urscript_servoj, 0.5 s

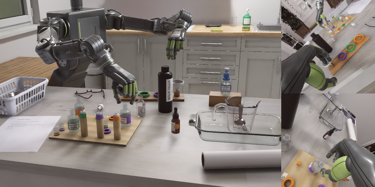R joints 77 42 -52 43 78 -68 -26, 664 -419 110, 0 0 -100, 95 32 0, 19, tips 15 23 125, 15 70 125, 6 43 75, -10 40 66, -21 39 60. L joints 79 29 -63 72 104 -69 -40, 578 58 166, 5 -20 -98, -23 95 -21, 46, tips 15 -16 124, 24 -77 125, 6 -77 125, -10 -41 66, -21 -39 60. Torso joints 420. Base. Camera 1357 -1278 512, -56 77 -32, 81 58 -3
servoj([1.3489, 0.7404, -0.9135, 0.7503, 1.3540, -1.1896, -0.4519]) # right
rq_move(206) # right
set_thumb([0.015, 0.023, 0.125]) # right
set_index([0.015, 0.070, 0.125]) # right
set_middle([0.006, 0.043, 0.075]) # right
set_ring([-0.010, 0.040, 0.066]) # right
set_little([-0.021, 0.039, 0.060]) # right
servoj([1.3846, 0.5105, -1.0937, 1.2551, 1.8143, -1.1969, -0.6952]) # left
rq_move(134) # left
set_thumb([0.015, -0.016, 0.124]) # left
set_index([0.024, -0.077, 0.125]) # left
set_middle([0.006, -0.077, 0.125]) # left
set_ring([-0.010, -0.041, 0.066]) # left
set_little([-0.021, -0.039, 0.060]) # left
set_torso([0.420])
set_base([0.000, 0.000, 0.0000])

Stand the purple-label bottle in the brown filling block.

servoj([1.3290, 0.7475, -0.9617, 0.7485, 1.3920, -1.1481, -0.4573]) # right
set_index([0.015, 0.070, 0.126]) # right
set_ring([-0.010, 0.040, 0.067]) # right
set_little([-0.021, 0.039, 0.059]) # right
set_thumb([0.015, -0.017, 0.124]) # left
set_middle([0.007, -0.078, 0.125]) # left
set_little([-0.021, -0.038, 0.060]) # left
set_base([0.000, 0.000, 0.0003])
